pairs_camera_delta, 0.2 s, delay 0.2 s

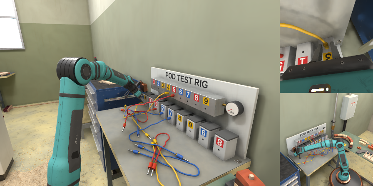R 28 68 1302, 56 69 47, -43 -25 87, 27. Camera 479, -2 -96 -28

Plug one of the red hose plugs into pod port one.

position x=-27 y=-24 z=-25 rotation rx=-0.1 ry=-5.2 rz=-1.8
